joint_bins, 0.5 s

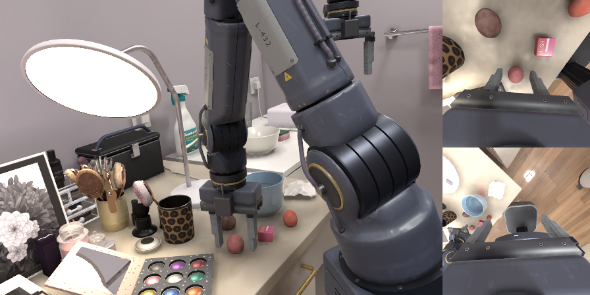R joints -44 36 -6 67 -12 90 40, 444 37 305, 0 0 -100, 0 -100 0, 110. L joints 10 14 -25 134 -27 25 -40, 268 353 22, 0 0 -100, -50 -87 0, 59. Torso joints 435. Camera -369 434 396, 96 -11 -27, -14 -98 -11

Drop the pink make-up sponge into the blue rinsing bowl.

128 128 128 128 128 128 128 255 128 129 129 127 129 129 128 45 128
